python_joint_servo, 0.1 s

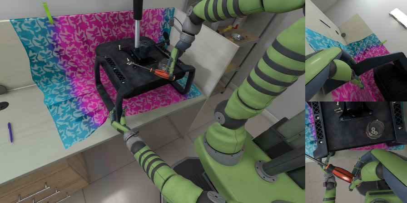R joints 97 -28 5 127 22 69 27, 179 -510 385, 58 55 -60, -28 -56 -78, 25, tips 14 23 147, 22 62 144, 6 63 144. L joints -37 102 30 58 -52 -37 82, 387 -596 138, -48 -88 0, -88 48 0, 22, tips 16 -23 149, 21 -61 141, 6 -59 141. Torso joints 470. Camera 537 -124 785, -39 -52 -76, -87 49 11
right.servo_j([1.691, -0.490, 0.094, 2.222, 0.376, 1.198, 0.466])
right.gripper.move(0.025)
right.move_thumb(0.014, 0.023, 0.147)
right.move_index(0.022, 0.062, 0.144)
right.move_middle(0.006, 0.063, 0.144)
left.servo_j([-0.654, 1.779, 0.516, 1.012, -0.913, -0.640, 1.437])
left.gripper.move(0.022)
left.move_thumb(0.016, -0.023, 0.149)
left.move_index(0.021, -0.061, 0.141)
left.move_middle(0.006, -0.059, 0.141)
torso.move(0.470)

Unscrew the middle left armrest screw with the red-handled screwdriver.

right.gripper.move(0.010)
right.move_thumb(0.018, 0.059, 0.144)
right.move_index(0.020, 0.039, 0.135)
right.move_middle(0.006, 0.050, 0.138)
left.servo_j([-0.639, 1.761, 0.513, 1.059, -0.878, -0.657, 1.397])
left.gripper.move(0.007)
left.move_thumb(0.018, -0.049, 0.146)
left.move_index(0.020, -0.043, 0.134)
left.move_middle(0.006, -0.058, 0.140)
